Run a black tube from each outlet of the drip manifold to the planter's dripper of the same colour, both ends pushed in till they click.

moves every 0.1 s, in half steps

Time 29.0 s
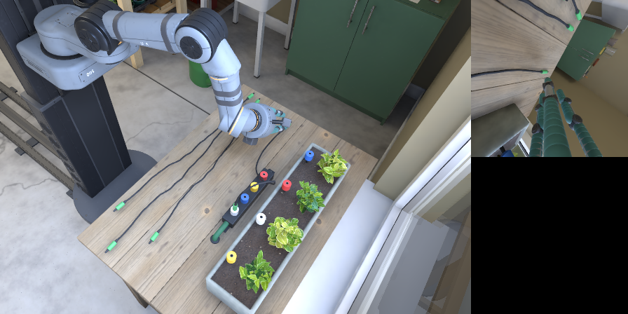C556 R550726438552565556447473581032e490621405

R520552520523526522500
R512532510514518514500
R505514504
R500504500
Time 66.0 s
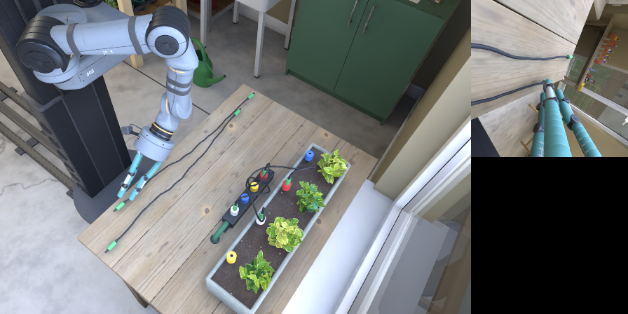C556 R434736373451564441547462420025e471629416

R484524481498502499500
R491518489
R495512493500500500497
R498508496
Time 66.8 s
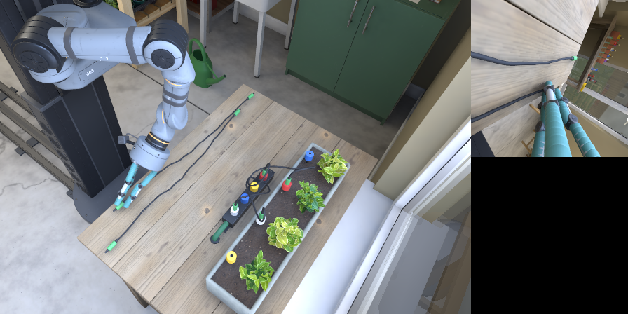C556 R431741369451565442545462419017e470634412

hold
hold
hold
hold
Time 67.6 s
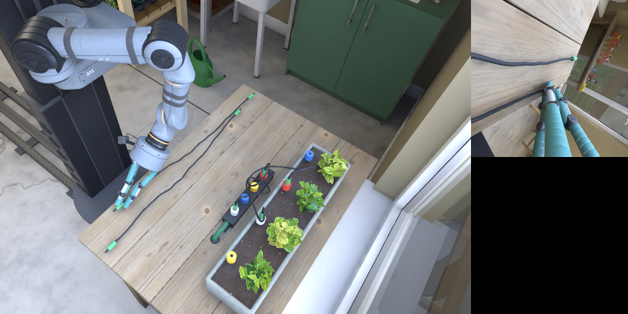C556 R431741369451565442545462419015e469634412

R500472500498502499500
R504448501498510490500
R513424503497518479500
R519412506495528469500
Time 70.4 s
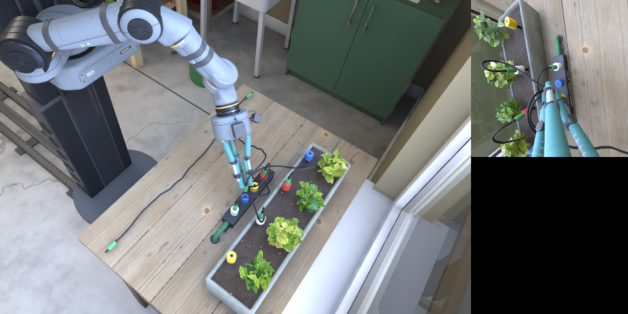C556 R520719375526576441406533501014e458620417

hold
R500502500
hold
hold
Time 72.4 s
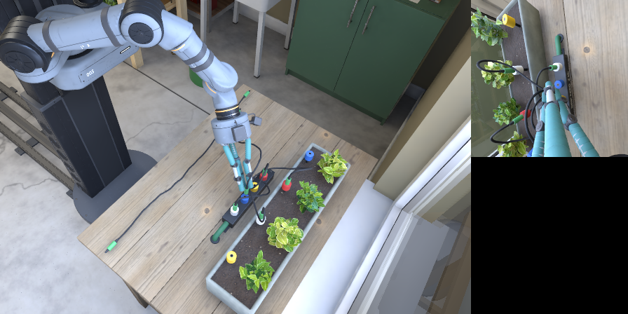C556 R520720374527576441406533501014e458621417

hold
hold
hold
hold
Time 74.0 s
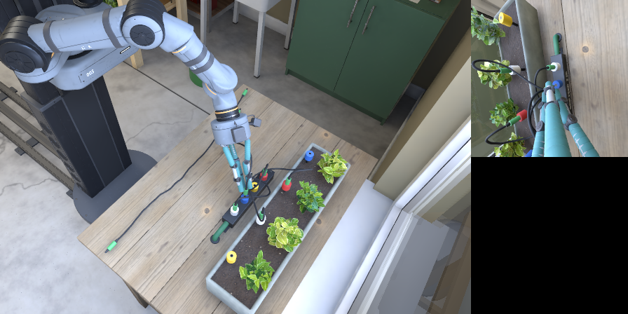C556 R520722375526576441406533501014e459623417

R500516500
R500518500
R498522499502500501500
R496528499503500503500
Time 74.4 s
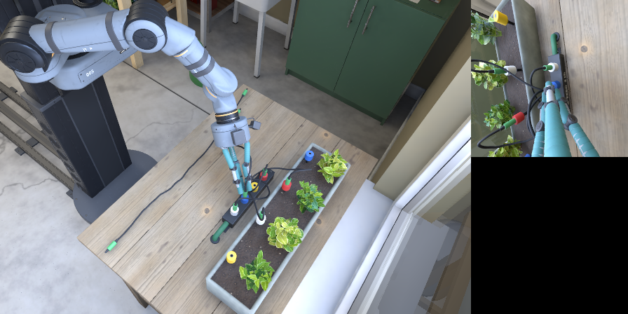C556 R520726375526576440406533501015e460626417

R494538498506500505500
R491544495508500506500
R491548495509500508500
hold
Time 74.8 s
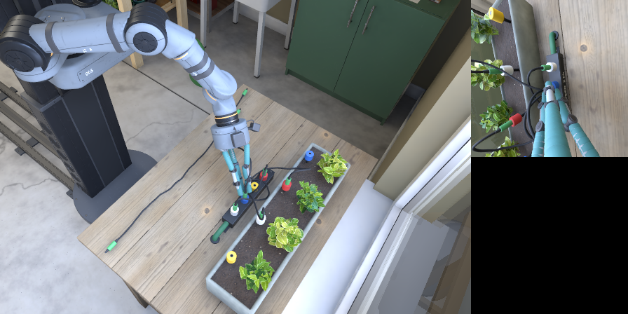C556 R520728375526576441406533500016e460628417

R490536497
R491528498506502505500
R496512499503500503500
R499496502500500500500
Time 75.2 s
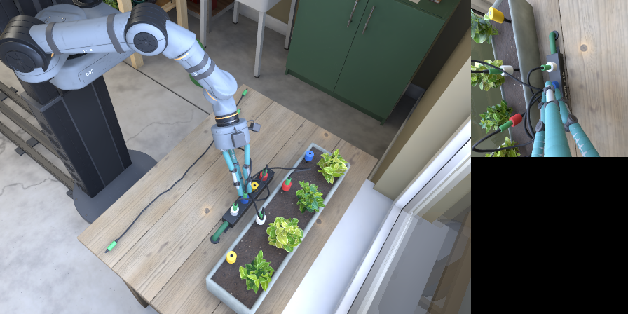C556 R520728375526576441406533500015e460628417

R500494500
hold
hold
R500492503
R500500500500500500500
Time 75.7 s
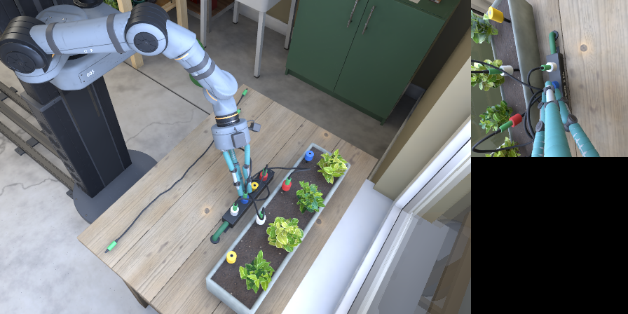C556 R520728375526577441405532501015e460627417

hold
hold
hold
R499500502500500500510
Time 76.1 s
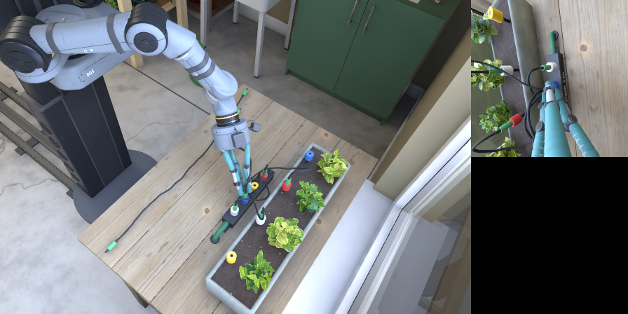C556 R520728375526577441405532501015e460627417

R499500502500500500508
hold
R500500500
R499496502498500499509
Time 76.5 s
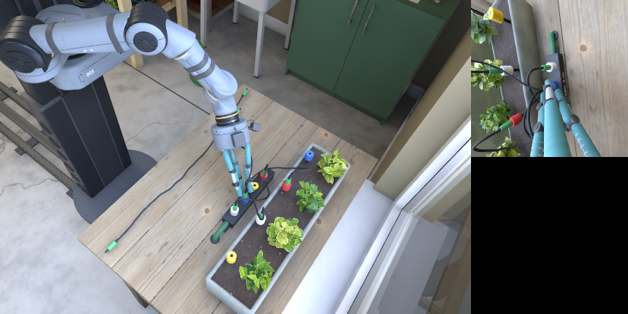C556 R520727375526577441405533501024e460627417

R495482512
R488464526
R482448543503502500500
R480442551510506501500
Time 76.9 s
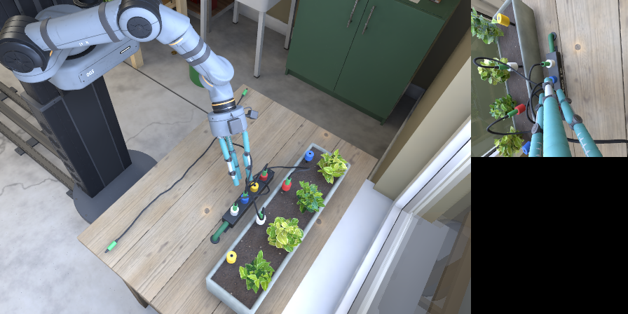C556 R517719382526577442406534502033e456620420

R480446557526512501500
R484456565543518499500
R488466576551522499500
R490476592554524499500
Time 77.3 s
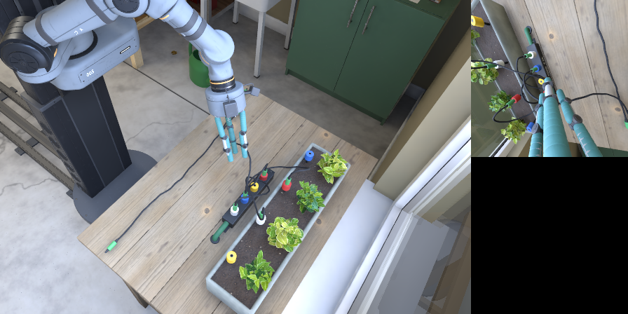C556 R514709397521591465408531524033e452605420

R492482608555524500500
R494490618555522500500
R497498624554522499500
R499506625552522497500
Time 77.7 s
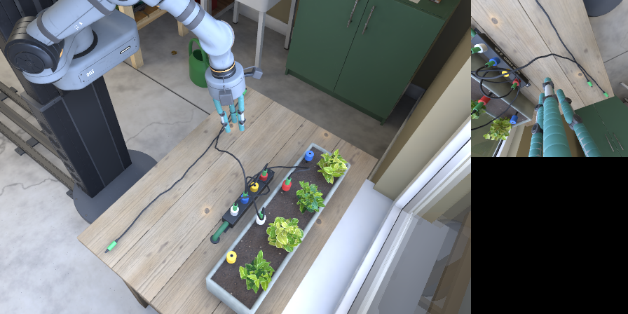C556 R512708422519598498414517549033e451598419

R500512626552520497500
R501518622551520499500
R505526620551520499500e500544506
R508536620552520497500e496568507
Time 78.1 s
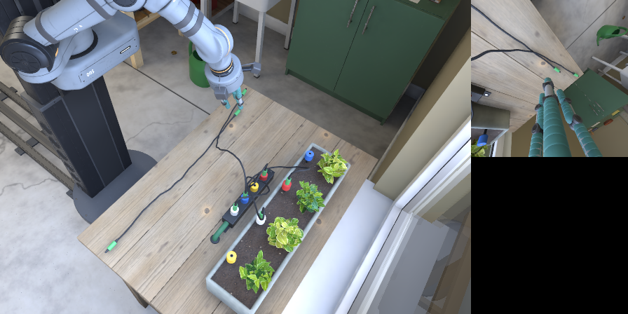C556 R512713448521593530423497564033e451603421

R509548618555522497500
R513560611556524496500
R518570596556524496500
R517568575551520496500
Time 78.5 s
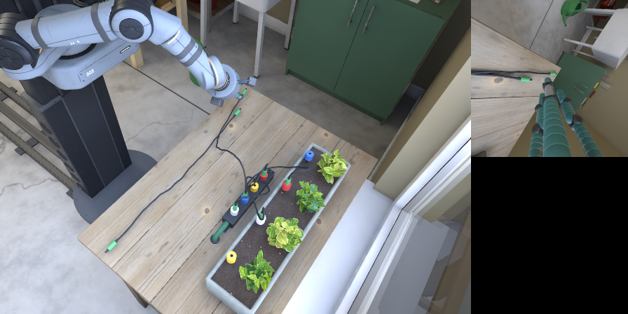C556 R514724469529578556433474570033e451624423

R515554550539516494500
R512536526525512495500
R505518510513506498500
hold
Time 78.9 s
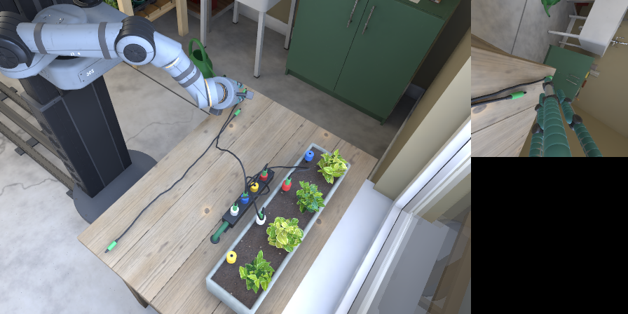C556 R516732476535565568438462569033e450640423

hold
R500500500
hold
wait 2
R507508511500498500497
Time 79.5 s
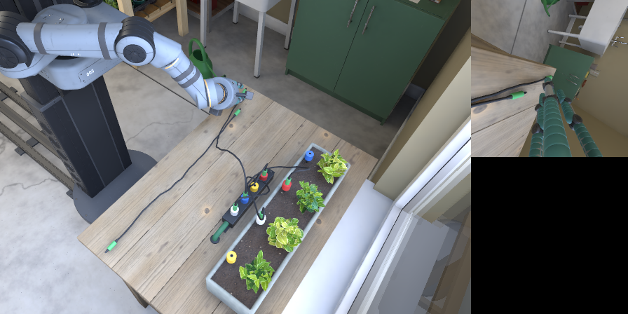C556 R516732476535564568438462569033e450640423

R512516523500494500494
R517522536500492500500
R520526541500492500500
R517526536500494500500
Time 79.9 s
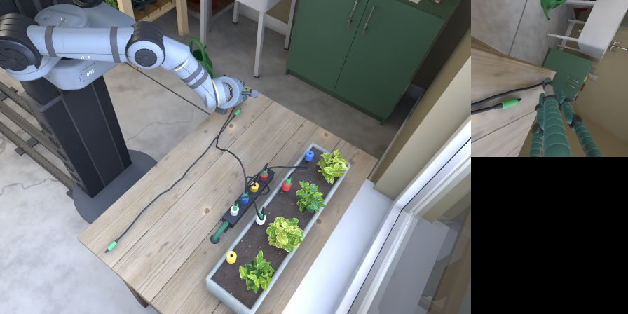C556 R519737483531564570435461565033e456645426

R512524526500496500500
R507518514501498498496
R503512508500500497496
R502508504
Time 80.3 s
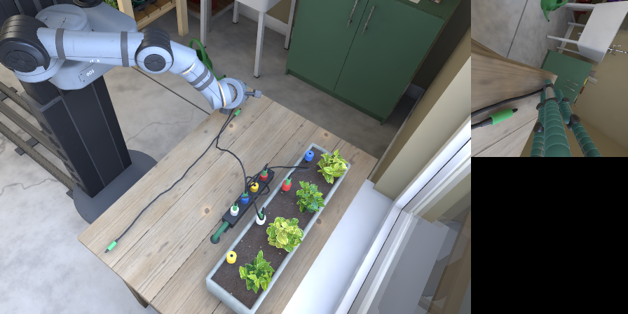C556 R521741487530564571433461563023e459650427

R500504503
hold
R502504501
R502504501500500500478
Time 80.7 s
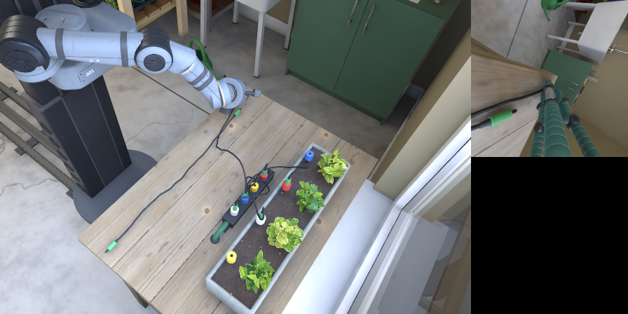C556 R521741487530564571433462564022e459650428

hold
hold
hold
hold
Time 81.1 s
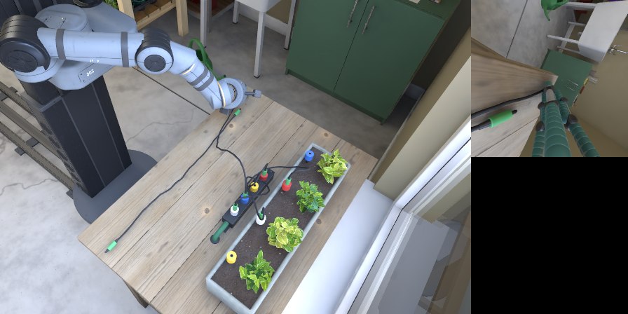C556 R521742487530564571433462564016e459651428

hold
hold
hold
hold
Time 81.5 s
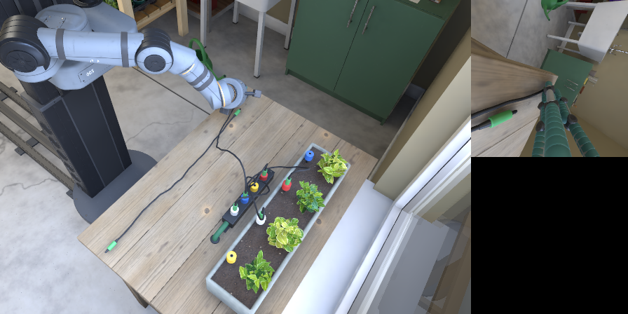C556 R521742487530564571433462564015e459651428

hold
R500488500
R498470499497498500500
R501442493490494499500e496442505
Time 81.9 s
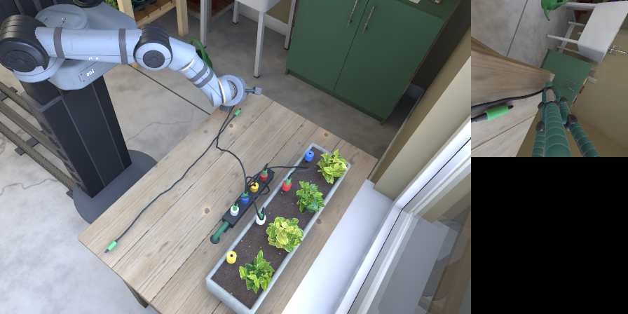C556 R521737487530565570432463564015e458648428

R505418485480488496500
R509400474470480492500
R514392465461474490500
R522394450455470491500
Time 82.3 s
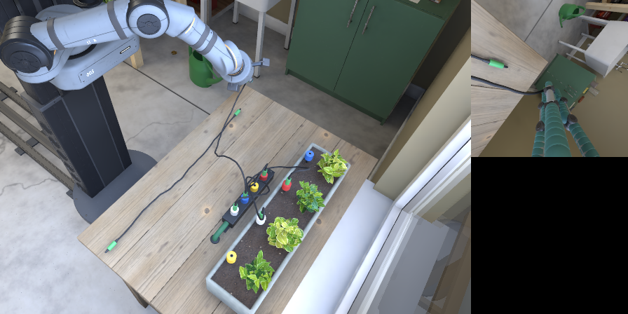C556 R523719482526576559423479560015e458624429

R526402438452468491500
R534414424451468490500
R540422413451468487500
R545434404451470487500e511456499
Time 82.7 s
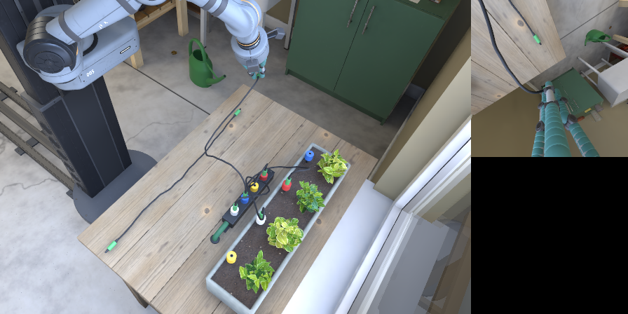C556 R530699466522591536410505543015e462603429

R549446400448470487500
R551458397448470487500
R553470395451470487500
R555482395451470487500
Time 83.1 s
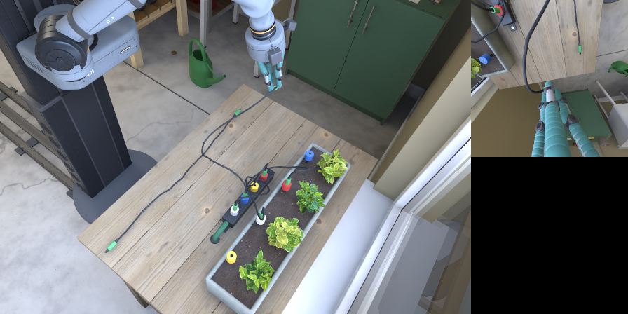C556 R540690445526596508405525516015e465599428

R555490392449468486500
R556500398449468486500
R553508404451470487500
R554518409449470486500
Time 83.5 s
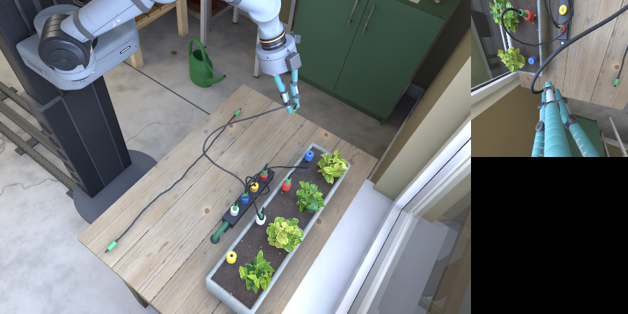C556 R553690421538590479408534479015e469601428

R554528415452470485500
R552540424458474488500
R549548434468480491500
R540548450481486494500
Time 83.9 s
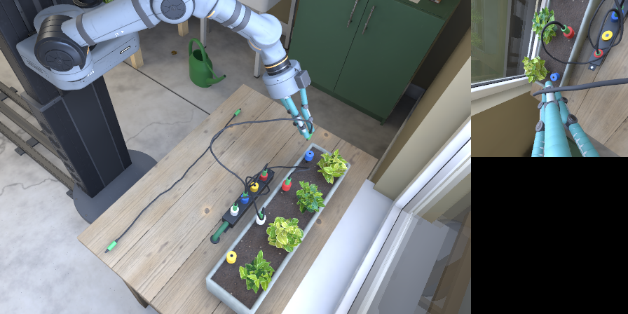C556 R563698407548580464416532457015e474612426

R529540467491494495500
R516522482
hold
hold
